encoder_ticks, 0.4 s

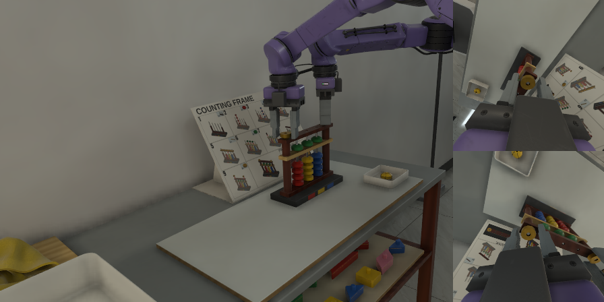R joints 100 15 82 67 -45 -108 -121, 586 -48 205, 0 0 -100, -45 89 0, 41. L joints 131 -13 3 66 28 -76 131, 612 132 205, 0 0 -100, 98 19 0, 41. Torso joints 656. Base. Camera 106 978 466, 62 -73 -29, -78 -62 -8
3181,2216,2984,2809,1537,821,670,41,3537,1904,2080,2800,2363,1188,3539,41,656,0,0,2048

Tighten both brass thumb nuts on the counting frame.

3227,2209,2910,2813,1577,876,1038,1,3532,1953,2150,2802,2264,1193,3184,1,656,0,0,2048
